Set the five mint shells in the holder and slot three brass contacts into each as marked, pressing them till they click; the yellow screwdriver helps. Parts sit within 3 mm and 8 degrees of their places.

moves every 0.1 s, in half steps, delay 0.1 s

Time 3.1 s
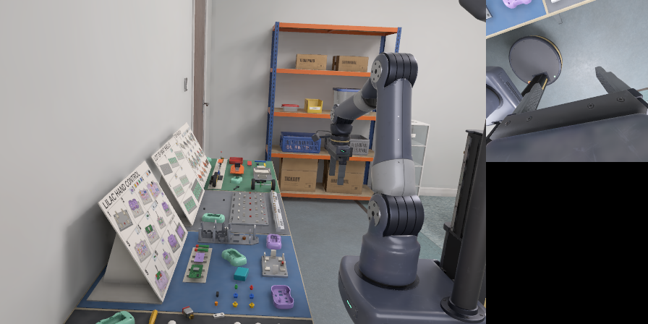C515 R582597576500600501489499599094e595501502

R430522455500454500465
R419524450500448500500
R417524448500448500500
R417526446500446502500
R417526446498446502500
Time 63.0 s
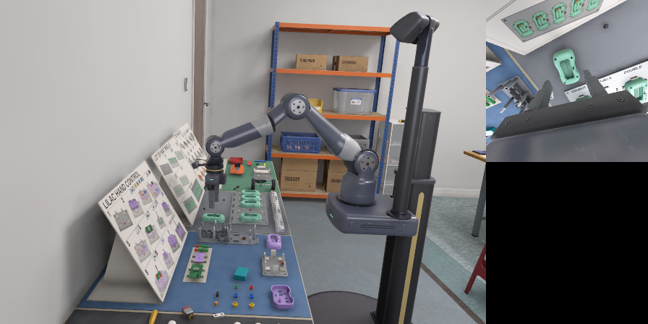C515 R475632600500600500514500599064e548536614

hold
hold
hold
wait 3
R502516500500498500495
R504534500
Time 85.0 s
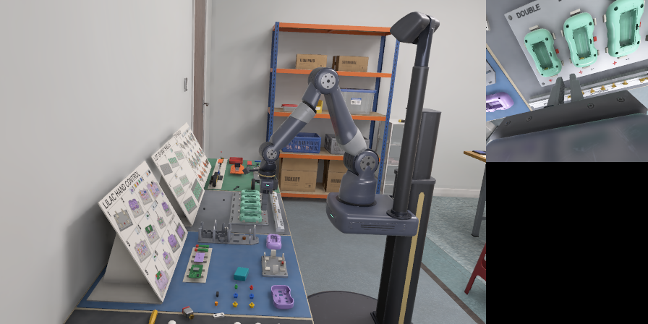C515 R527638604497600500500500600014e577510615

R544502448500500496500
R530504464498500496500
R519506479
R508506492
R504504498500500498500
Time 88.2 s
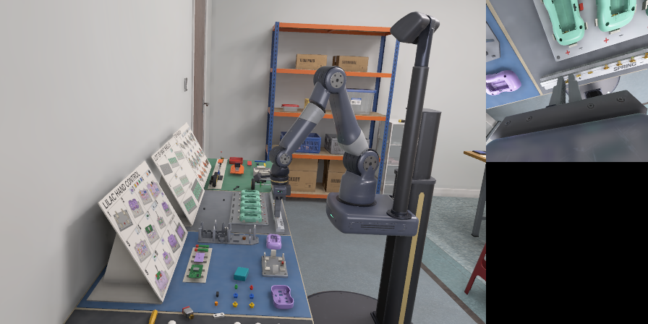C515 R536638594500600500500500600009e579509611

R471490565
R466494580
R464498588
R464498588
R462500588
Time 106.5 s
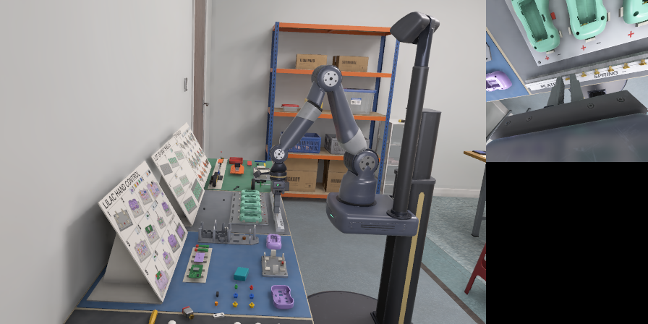C515 R536640606500599483500517599014e577509621

hold
R502498500498500500500
hold
hold
R500500502
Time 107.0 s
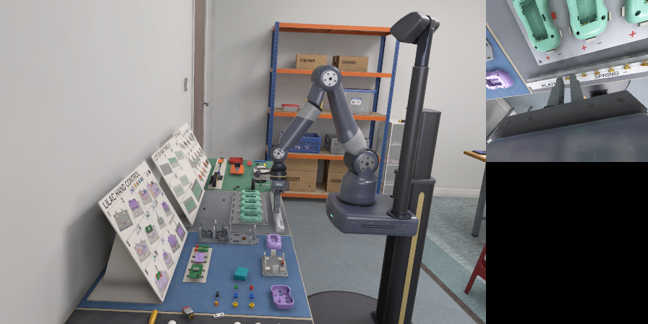C515 R536640606500598482500518598014e577509621

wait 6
R502504498
R502510498
R502512498
R502510498
R502506500
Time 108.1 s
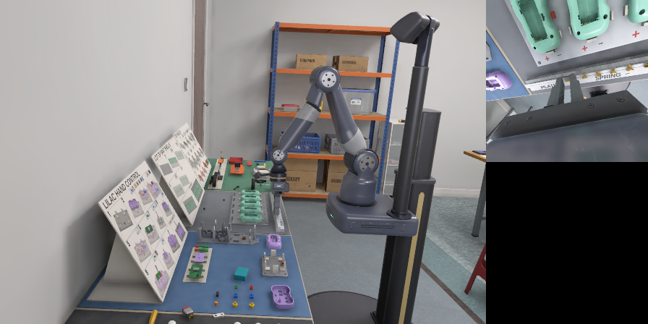C515 R536642605500598482500518598014e575510620

hold
hold
R500498502500500500497
hold
R500498500500500500497
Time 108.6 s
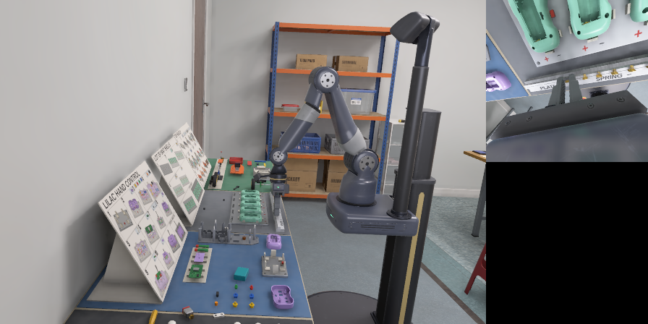C515 R536642605500598482500518598011e575510621

hold
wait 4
R500496500
R500494502
hold
hold
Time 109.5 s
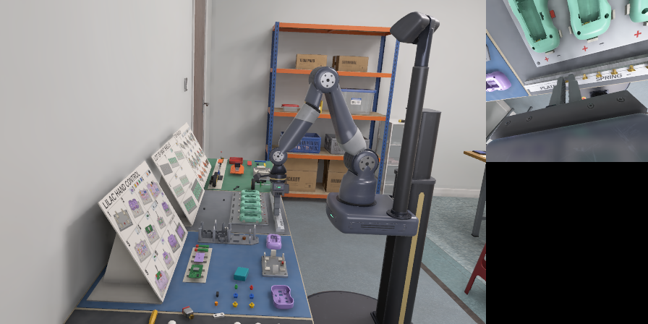C515 R536642605500598483500517598009e575510621

R502496500
hold
R502500500500500500497
hold
hold
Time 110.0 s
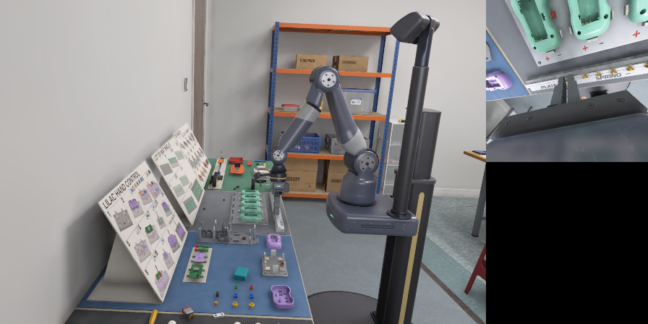C515 R536641605500598482500518598000e576510621

hold
hold
hold
R500496502500500500516
R500494502502500500500
R502492502510500500500
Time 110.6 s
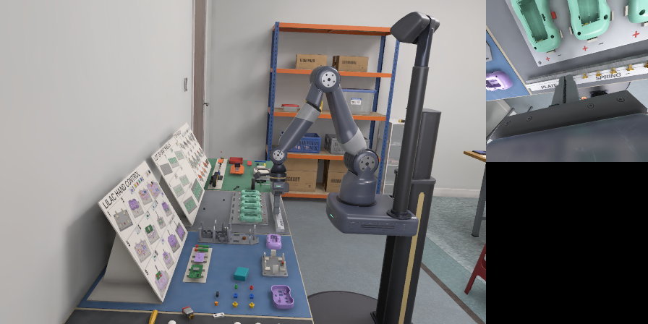C515 R536641605500599484501516599015e576510621

R502494500518500499500
R500494500522500501500
R498496500522500501500
R500498500514500499500
hold
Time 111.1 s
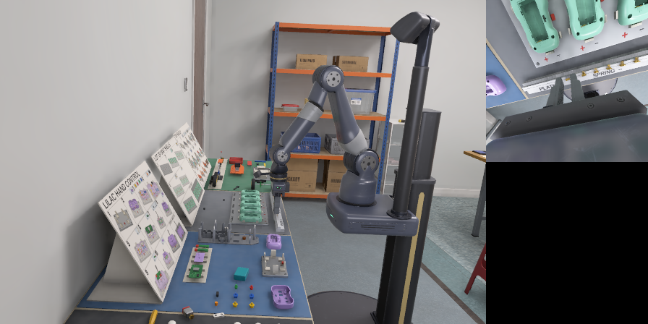C515 R536640605500600500501500600016e578509616

hold
hold
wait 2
R500506500
R502512500
R502514502
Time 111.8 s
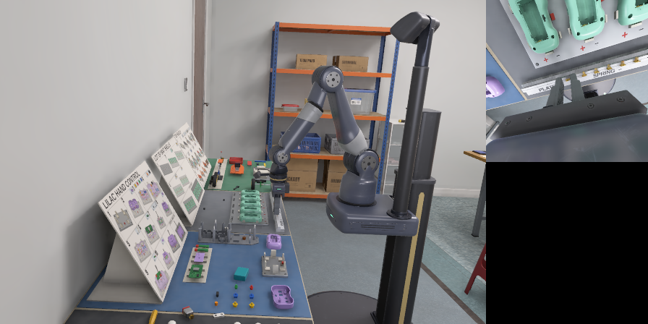C515 R536641605500600500501500600016e577510615

R502510502
R500506502
R500502500
hold
R502500500500500500493
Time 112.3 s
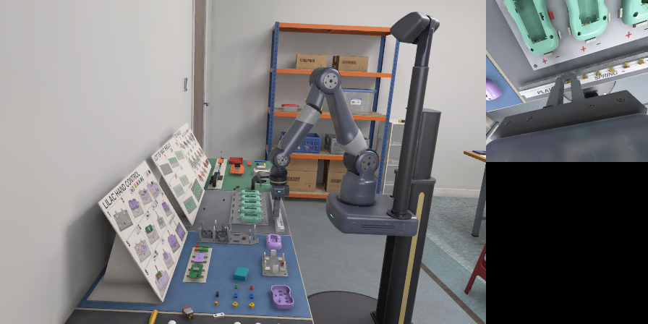C515 R536643605500600500501500600016e575511615

hold
R502500502500500500495
hold
hold
R502500500500500500496
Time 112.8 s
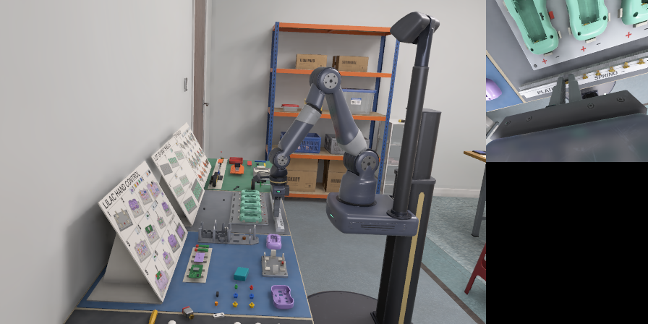C515 R536643605500600500501500600009e575511615

hold
hold
R502498500506500500500
R502496500510500500500
R502494500512500499500
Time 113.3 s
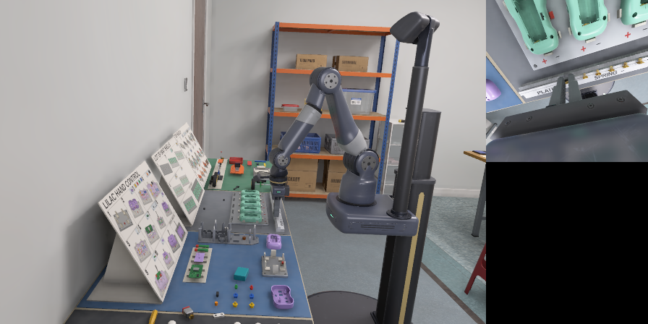C515 R536643605500600504501496600009e576511614

R502492500510500500500
R502492500506500500500
hold
hold
R500496502
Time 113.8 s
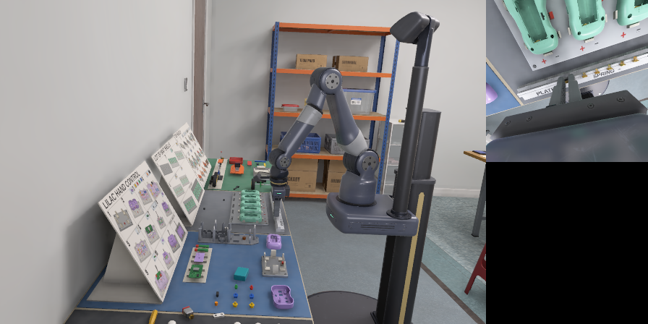C515 R536642605500600508500492600008e576511612

hold
R500500502500500500497
hold
R502506504502500500497
hold
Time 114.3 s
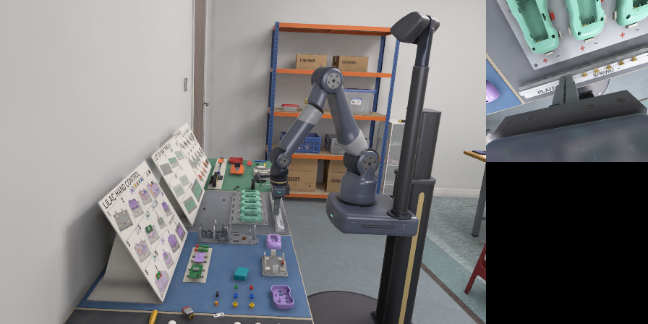C515 R536641604500600508501492600000e577511612

R502506504
R500500502500500500500
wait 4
R500496500500500500516
R500494500498500500500
R500494502490500500500
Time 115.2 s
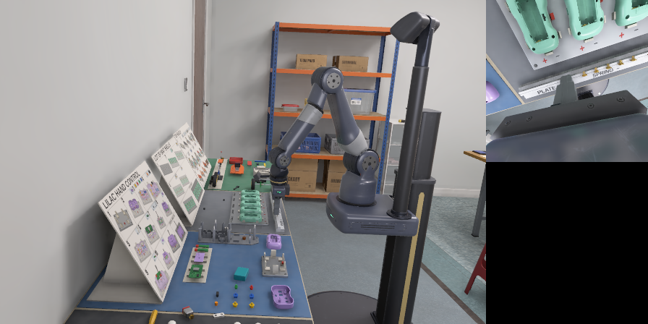C515 R536641604500600509501491600006e577510613

R502496504484500503500
R502496504488500503500
hold
hold
hold
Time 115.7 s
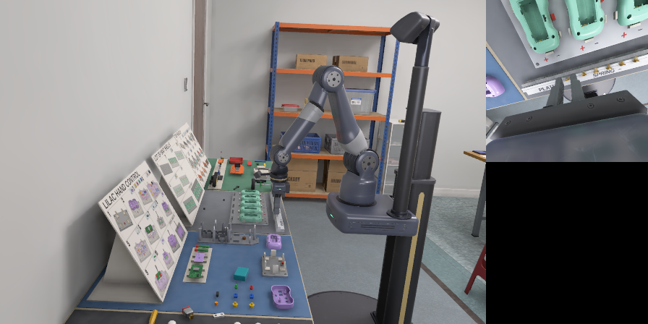C515 R536640605499600500500500600016e578509615

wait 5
R502500502
hold
hold
hold
R502506500492500498500
R502512500488500499500
R500512502492500500500
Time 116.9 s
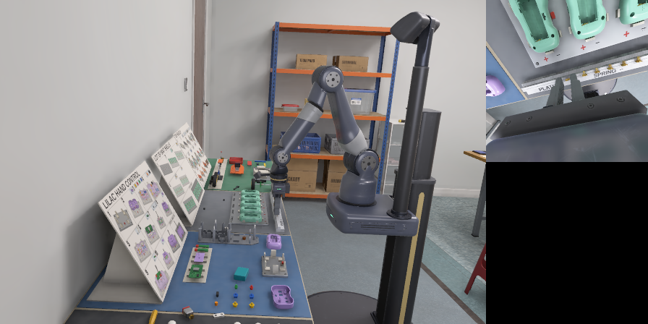C515 R536642605500600495501505600016e577510616

R500510500496500500500
R500506500
R500504500
hold
R502500502500500500484
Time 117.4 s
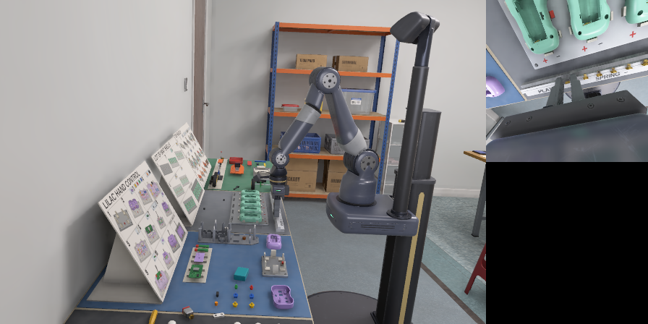C515 R536643605500600494500506600016e575511617

hold
hold
hold
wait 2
R500500504504500500500
R500498506506500500500
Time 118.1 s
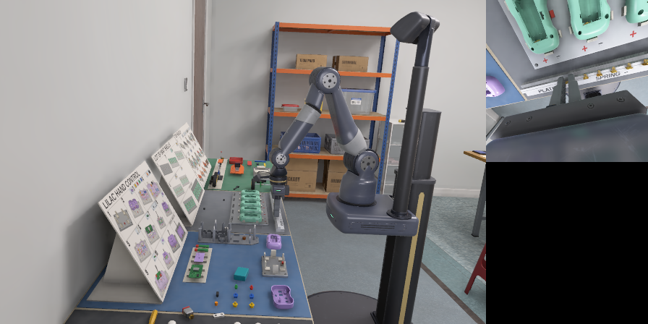C515 R536643605500600495501505600008e575511616

R500498508508500500500
R500498510508500502500
hold
R500498510504500500500
hold
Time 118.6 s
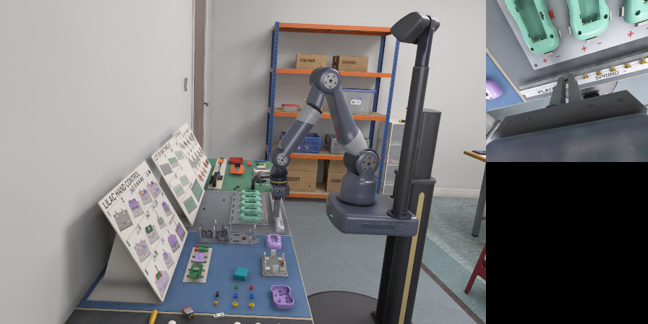C515 R536643605500600498501502600008e575511616

hold
hold
R500496510
R500494510
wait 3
R501492512
R501490512
hold
hold
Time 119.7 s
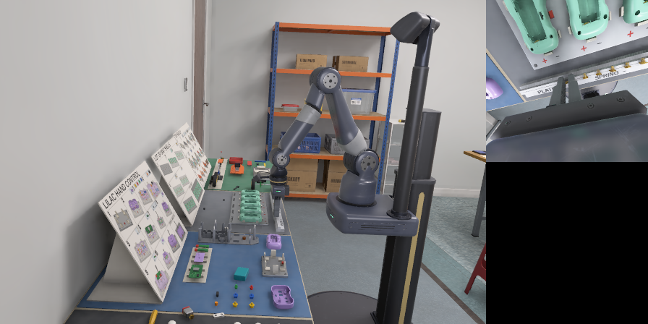C515 R536643605500600498501502600008e575511616

hold
R500488508502498500500
R500486504500498500500
hold
hold
hold
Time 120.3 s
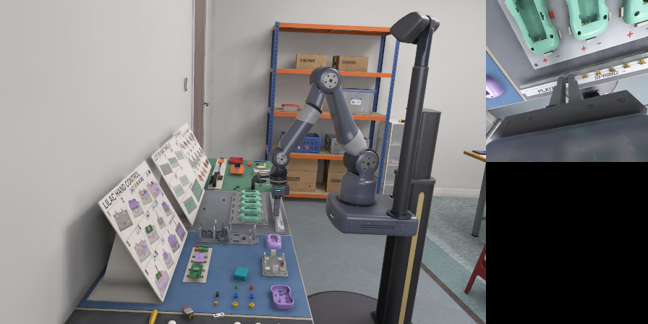C515 R536643605500600497500503600008e576511616

R500496504500500500500
R500500502498500500510
R500500502498500500505
hold
hold
hold
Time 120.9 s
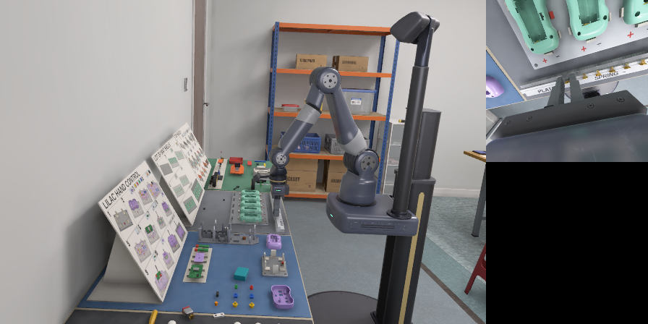C515 R536643605501600496500504600013e575511616

R502502500
R502502500500500500487
hold
R500500502
hold
hold
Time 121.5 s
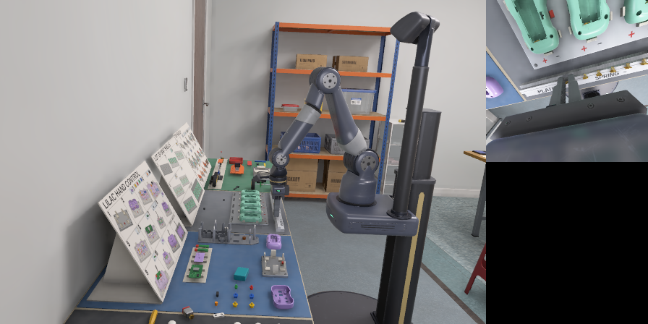C515 R536643605501600496500504600008e575511616

hold
R500500506496500500500
R500500510490500500500
R501500512488502503500
R500500510492500502500
R500500510496500500500
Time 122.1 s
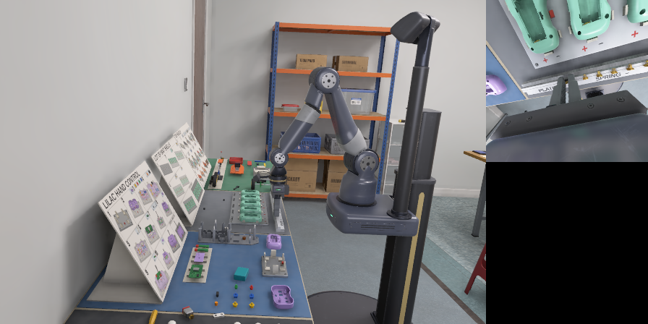C515 R536643605500599488501512599008e575511619

R500500510
hold
hold
R502500506514500499500
R502502504526500499500
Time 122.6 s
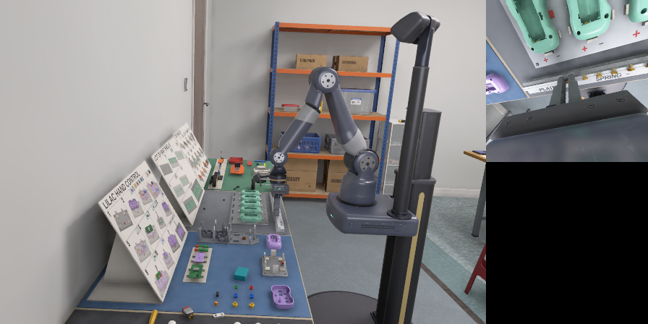C515 R536643605500599487501513599008e575511618

R502502504532498500500
R500502504530498501500
R500502504520500499500
hold
hold
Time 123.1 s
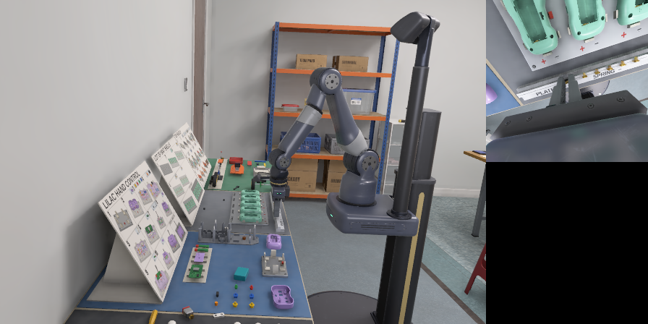C515 R536643605501600509501491600008e575512612

hold
R502502508488500501500
R503500512472500501500
R503500512466500502500
R503500512472500501500
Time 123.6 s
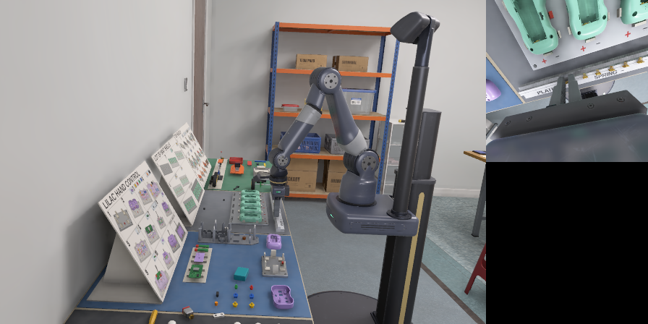C515 R536643605500600490501510600008e575511618

R503500512486500501500
hold
R502500510
hold
hold
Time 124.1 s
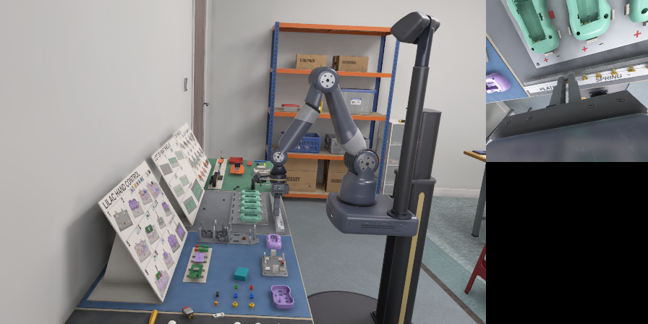C515 R536643605500599483501517599008e575511620

R502500506514498499500
R502502504528498499500
R502502504534500498500
R502502504532500498500
R502502504522500499500
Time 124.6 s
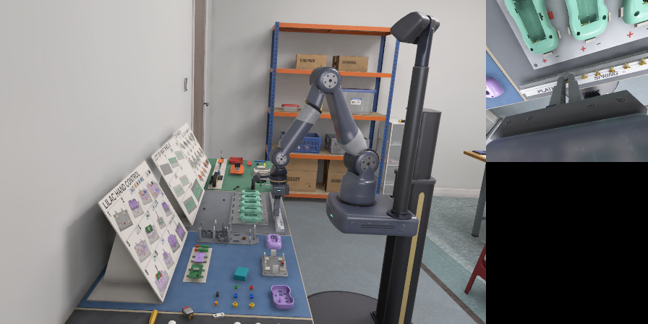C515 R536643605501600504501496600008e575511614

hold
R502502506
hold
hold
R502502508488500501500
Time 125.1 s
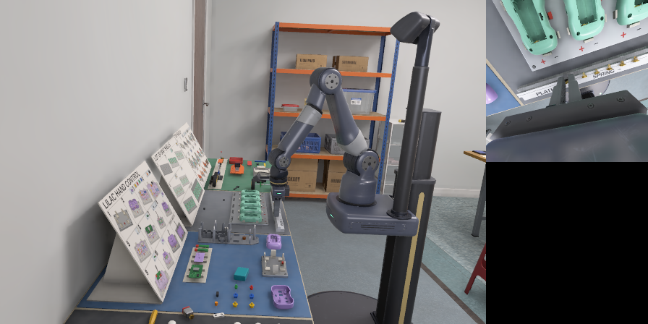C515 R536643605501600508501492600008e575511613

R502502510474500501500
R502502510468500502500
R502500510474500501500
R502500510486500501500
hold
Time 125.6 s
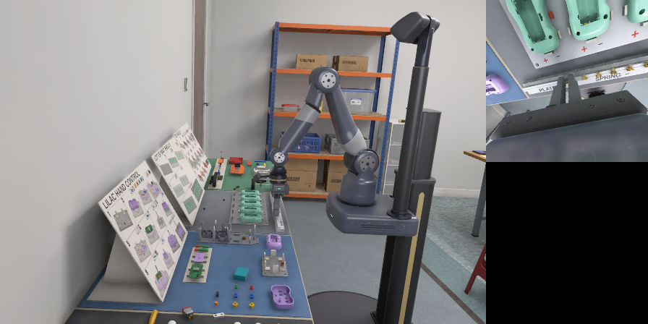C515 R536643605500599484501516599008e575511620

hold
hold
R502500506514498499500
R502502504528498499500
R502502504534498498500
